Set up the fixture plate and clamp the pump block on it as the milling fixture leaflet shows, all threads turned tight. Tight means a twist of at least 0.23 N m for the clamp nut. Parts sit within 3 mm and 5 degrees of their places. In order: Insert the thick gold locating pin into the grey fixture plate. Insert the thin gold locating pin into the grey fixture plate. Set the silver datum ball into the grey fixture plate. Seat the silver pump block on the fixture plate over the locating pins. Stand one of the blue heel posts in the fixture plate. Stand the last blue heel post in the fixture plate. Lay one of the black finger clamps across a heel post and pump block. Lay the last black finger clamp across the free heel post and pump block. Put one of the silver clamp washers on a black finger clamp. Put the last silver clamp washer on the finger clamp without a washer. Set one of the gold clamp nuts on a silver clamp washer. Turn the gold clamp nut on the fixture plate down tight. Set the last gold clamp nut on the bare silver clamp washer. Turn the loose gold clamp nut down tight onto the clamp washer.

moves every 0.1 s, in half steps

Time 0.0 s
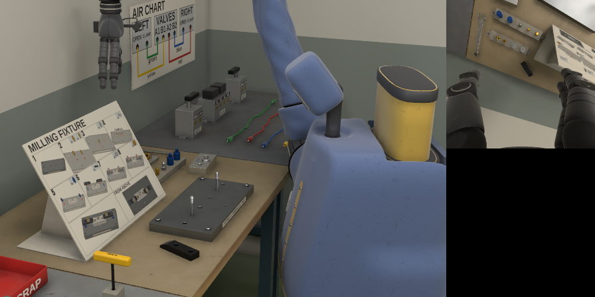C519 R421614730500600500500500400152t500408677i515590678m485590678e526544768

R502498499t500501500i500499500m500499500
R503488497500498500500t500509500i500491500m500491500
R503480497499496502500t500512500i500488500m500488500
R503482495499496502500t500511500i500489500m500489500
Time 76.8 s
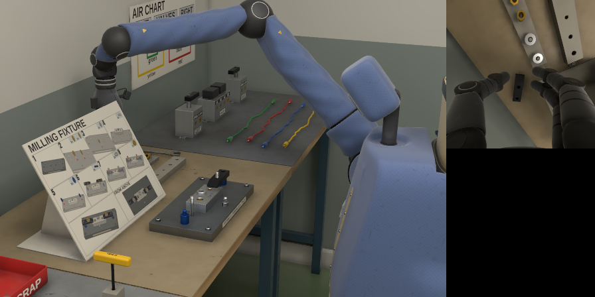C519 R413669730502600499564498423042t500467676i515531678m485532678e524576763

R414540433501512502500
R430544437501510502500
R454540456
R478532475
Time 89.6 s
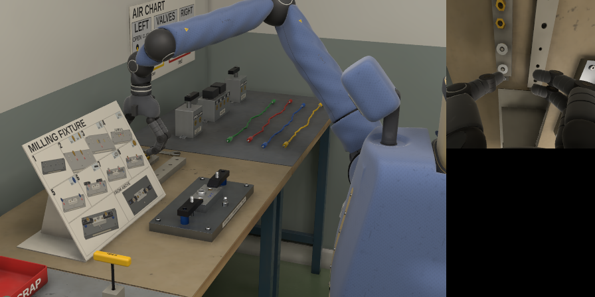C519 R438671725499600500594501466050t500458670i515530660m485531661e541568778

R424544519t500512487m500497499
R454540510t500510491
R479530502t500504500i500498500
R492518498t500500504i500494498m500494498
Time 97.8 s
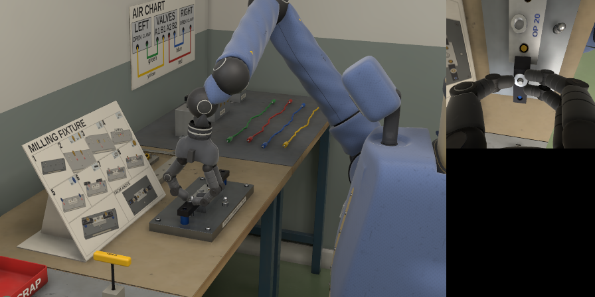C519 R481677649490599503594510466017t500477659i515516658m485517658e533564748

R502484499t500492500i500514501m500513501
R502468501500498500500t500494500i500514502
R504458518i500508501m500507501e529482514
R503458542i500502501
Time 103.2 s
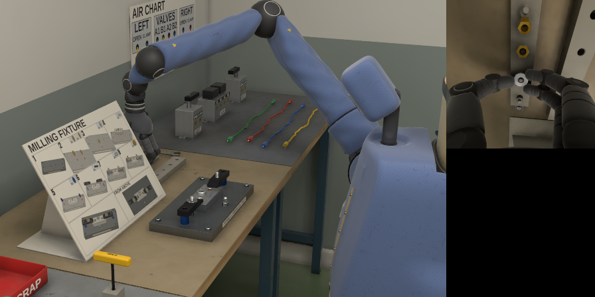C519 R433687740497600501594503466016t500478658i515517660m485516660e535580788

hold
R503484497m500499500
R505466495
R516442486t500503500i500497499m500498500e517474482
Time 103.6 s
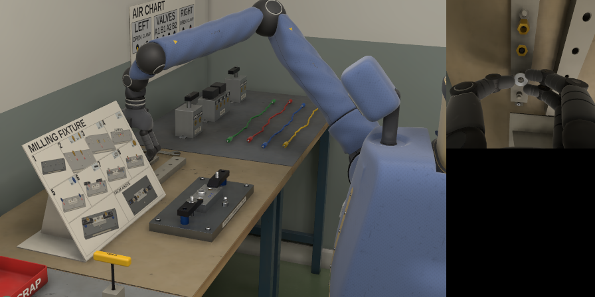C519 R434683739497600501594503466015t500478658i515516660m485516660e536578788

R532428473t500503499e530464479
R558428454502500501500
R576438440m500498499
R587452432502500501500i500497499
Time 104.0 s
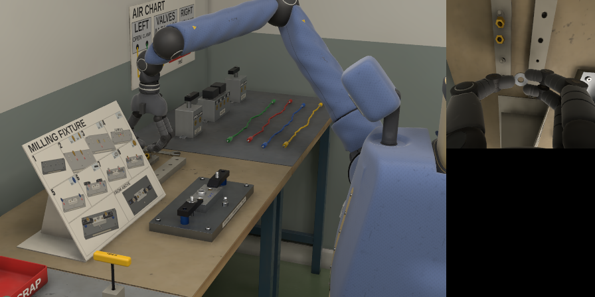C519 R447669729496600502594505466015t500479659i515516660m485515660e545570785

R592464428t500504498m500497499e544476508
R595474424500500500500e541480509
R595480424500500500500e535484509
R596486422500500500500e529488508
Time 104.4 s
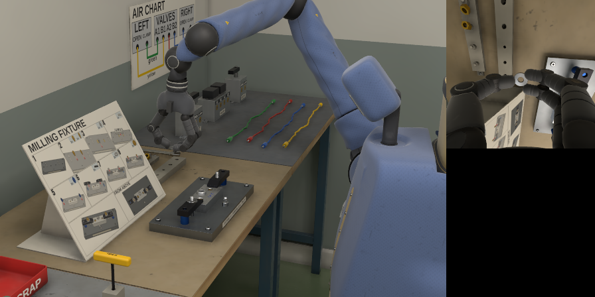C519 R467664714494600504594507466014t500479659i515516660m485515660e554565787

R598492423e525490507
R598500423498500499500e519492505
R595506424498500499500e514494504
R585514432500500500500
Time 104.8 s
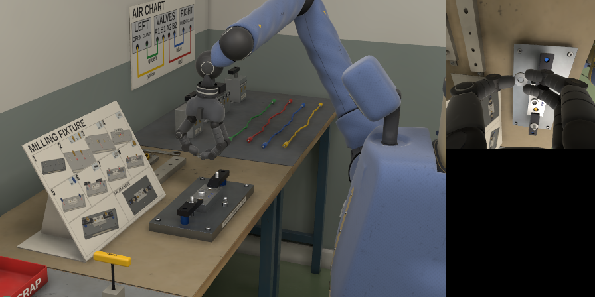C519 R488665699492600504593509466014t500479659i515516660m485515660e560562786

R571518443
R548520461
R527520478
R511516489
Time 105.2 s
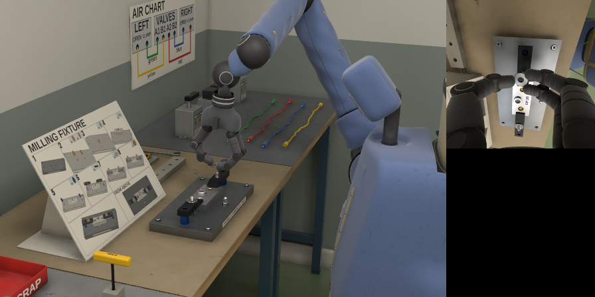C519 R497669693492600504593509466014t500479659i515516660m485515660e558562785

R506510493
R503504497
R501502498
hold
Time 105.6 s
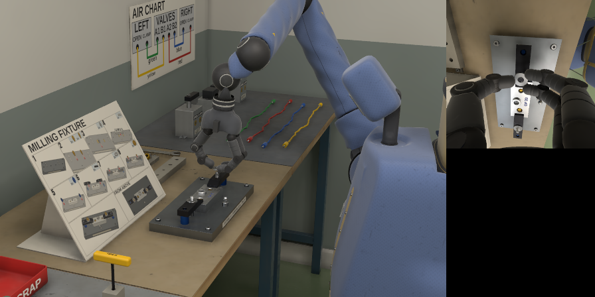C519 R497671693493600504594508466014t500479659i515516660m485515660e557563786

hold
hold
R501506496499498502500
R501514496501498504500e499504504
R503516497e498502501
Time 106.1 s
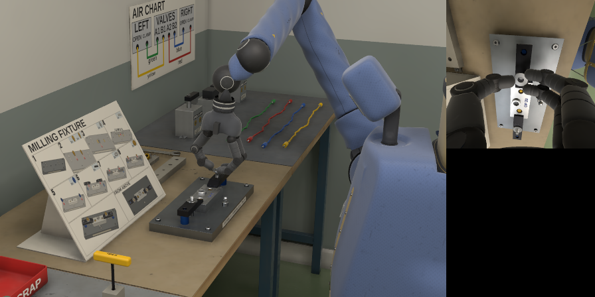C519 R497672692491600504594509466014t500479659i515516660m485515660e557563786

R503512497
R501514496
R501516498
R501510498
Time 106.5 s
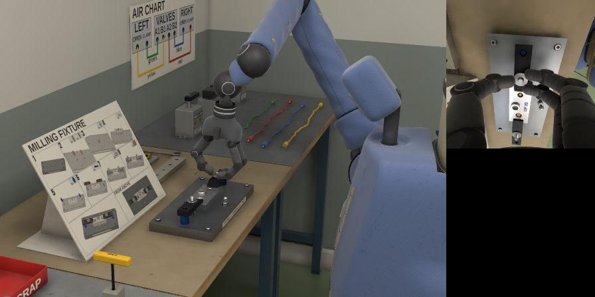C519 R497676692491600504594510466014t500479659i515516660m485515660e555564786

hold
hold
Rt500502499i500499500m500499500
Rt500500499i500499500m500500501
Rt500498500i500502500m500502500
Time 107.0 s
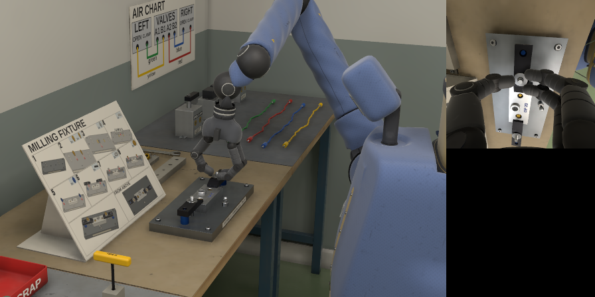C519 R497676692491600504594510466014t500478659i515516660m485515660e555564786

Rt500497500i500503500m500503500
R501500496499502502500t500496500i500505500m500505500
R501496496t500493500i500510501m500512501
R502482499500500500500t500495500i500512501m500513501
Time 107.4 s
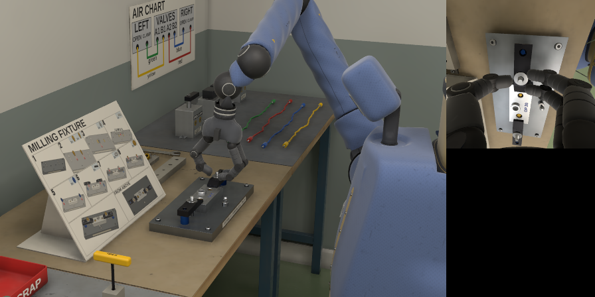C519 R497676692491599504593510466027t500473659i515522660m485522660e555564786

R499466502t500498500i500508500m500509500
R486458515500502500500i500503500m500503500
R468460533501508498500i500499500m500499500e521494508
R443468557501514498500e513500512
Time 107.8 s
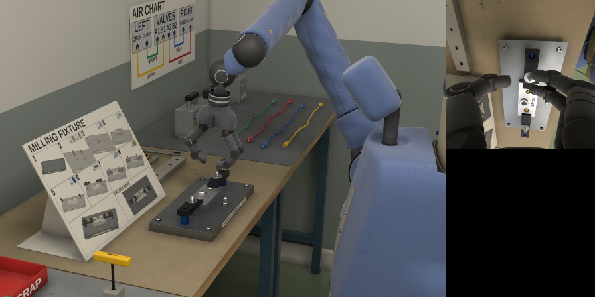C519 R492668698492600503592509462033t500472659i515527660m485527660e559563787

R426476575499520496500e502510517
R416484587499522496500e491516518
R413490590501522498500e486516515
R413496590501524498500e481516509
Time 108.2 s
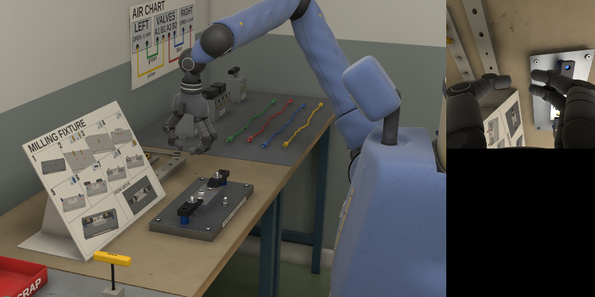C519 R473665716496600502585505448032t500472659i515526660m485526660e558566791

R414500589501524498500e476518506
R414506589501522498500e469520506
R414512589501522498500e464522505
R416520589501524498500e458526503
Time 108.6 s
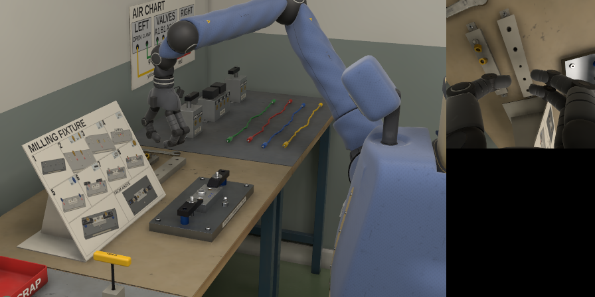C519 R454667735499600501575501434032t500472659i515526660m485526660e551570792

R417526585501522498500e456532503
R425534577500520500500e455536504
R439542564500516500500e459536507
R462542541502510501500
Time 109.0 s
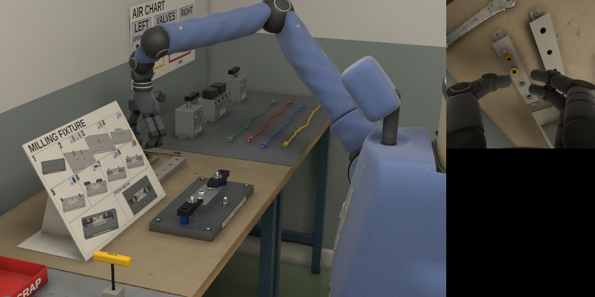C519 R439675751502600499566498425032t500472659i515526660m485526660e542577793

R483534518501506502500
R495522503
R500512500
R501504498502500501500
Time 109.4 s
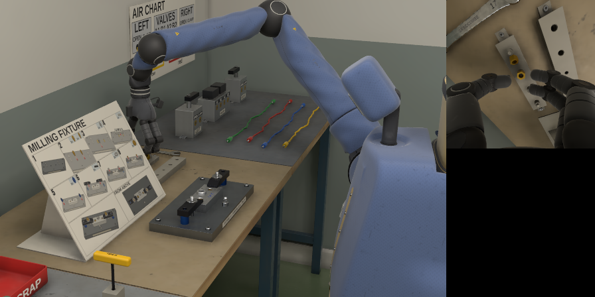C519 R438680752501600500564499423032t500472659i515526660m485526660e540580795

R501500496
hold
R501498498
hold
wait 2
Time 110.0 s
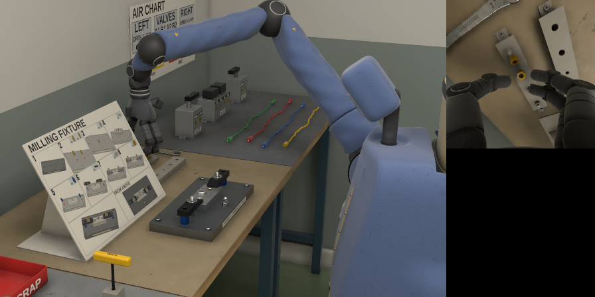C519 R437680752501600500564500423032t500472659i515526660m485526660e540580795

R501510498i500499500m500499500
R501524498t500502499i500498499m500498499
R502530499t500500499i500499500m500499500
R502526499t500502499i500498499m500498499
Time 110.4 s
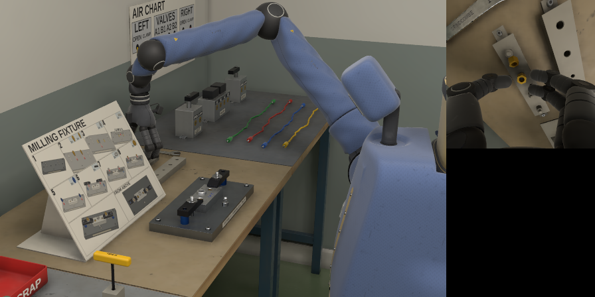C519 R437686752501600500564500423030t500473658i515525660m485525660e538582796

R502514499t500503500i500497500m500497500
Rt500501500i500499500m500499500
R501498498t500502500i500498500m500498500
Rt500499500i500500501m500500501
Rt500502500i500497500m500497500
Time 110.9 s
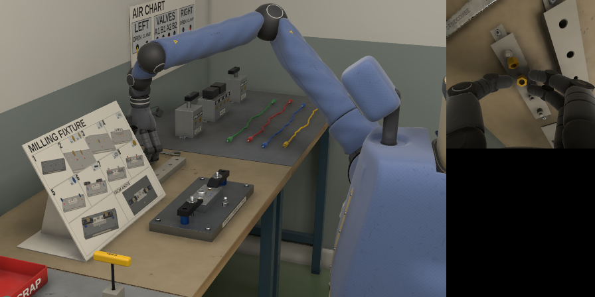C519 R437687752501600500564500423026t500475658i515523660m485523660e538584797

Rt500504500i500495500m500495500
Ri500495500m500495500
Rt500504500i500495500m500495500
Rt500503500i500495500m500495500
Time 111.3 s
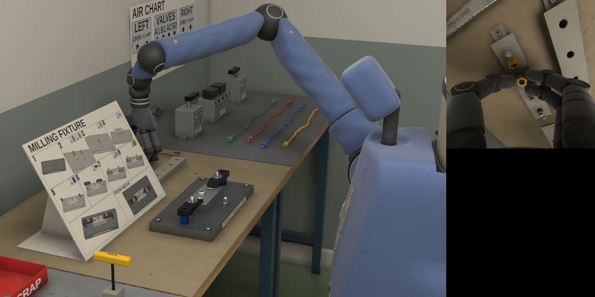C519 R437687752501600500564500423016t500479658i515518660m485518660e538584797

Rt500503500i500495500m500495500
Rt500503500i500495500m500495500
Rt500504500i500495500m500495500
Rt500504500i500495500m500495500
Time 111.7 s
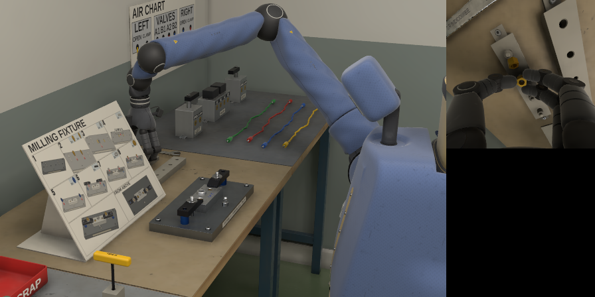C519 R437687752501600500564500423007t500483659i515512660m485512660e538584797

Rt500499500i500499500m500495500
Rt500500499m500499500
Rt500502499i500499499m500499499
Rt500504498i500498498
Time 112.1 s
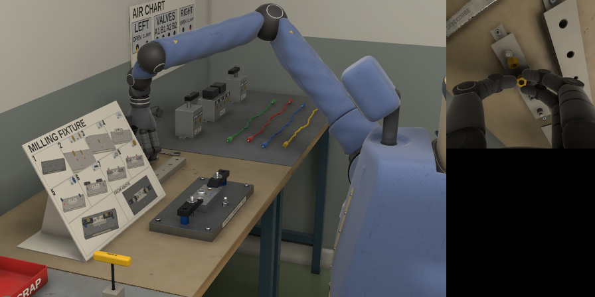C519 R437687752501600500564500423006t500483658i515511660m485511660e538584797

Rt500503499i500498499
Rt500503499i500497499m500498499
hold
hold
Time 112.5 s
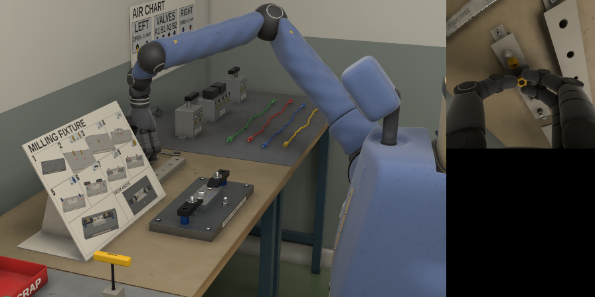C519 R437687752501600500564500423005t500484658i515511660m485511660e538584797

R503482497
R503464495500496500500
R512446487500482500500m500497498e517472482
R523438477500464500500e525460476
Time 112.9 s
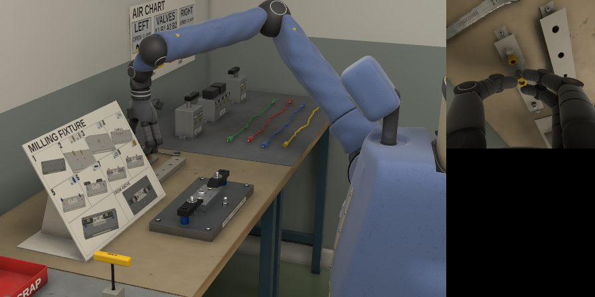C519 R439679751501600500571499430005t500484658i515511660m485511660e540580795

R535440464502442501500t500503499e532456473
R544448454502426501500i500497499e536458475
R547458449500418500500e537462477
R547466449500416500500t500504499m500497499e537464479
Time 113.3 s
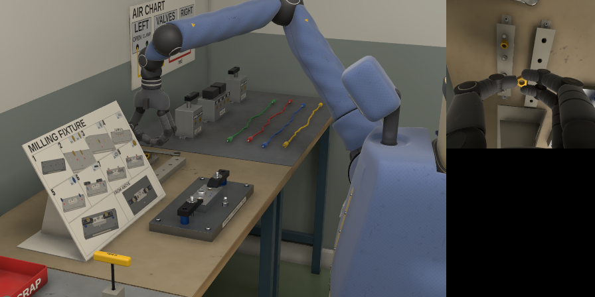C519 R448669742500600501598500478004t500484658i515511660m485510660e549570790

R547474449500416500500e534468480
R547478449501416498500e524484496
R549482449499416498500e514496508
R547484449498416499500
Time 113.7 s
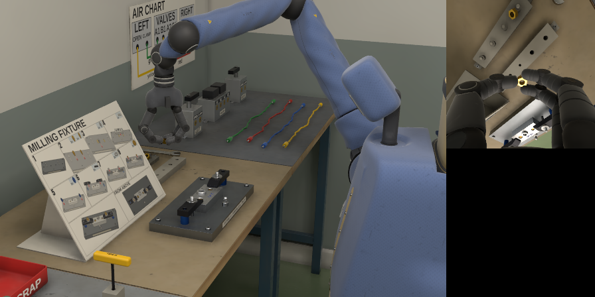C519 R458666731500600501592500540004t500484659i515511660m485511660e555565788

R549486449500416500500e521490499
R550488447500416500500e511500507
R549490449499416498500e511498505
R547492450499414498500e513492499
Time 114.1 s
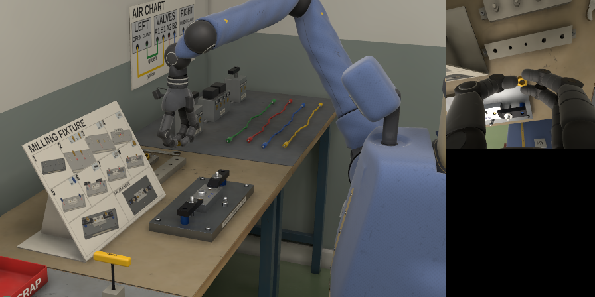C519 R469664721500600500550500587004t500484659i515511660m485511660e559563788

R549494449500414500500e504502509
R549496449500416500500e502504509
R547498450499416498500e511494497
R547498449499416498500
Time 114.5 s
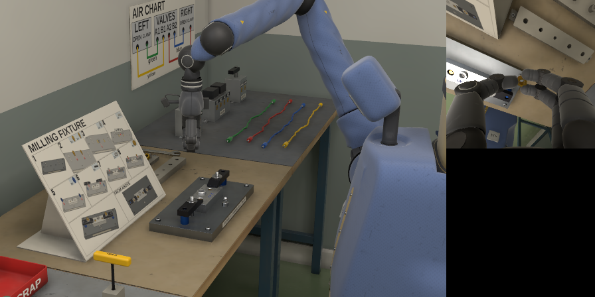C519 R479663711500600500488500599004t500484659i515511660m485511660e562561787

R548500447500416500500e499502504
R549500449500416500500e491508510
R549506451499416498500e498500499
R547508449499418498500
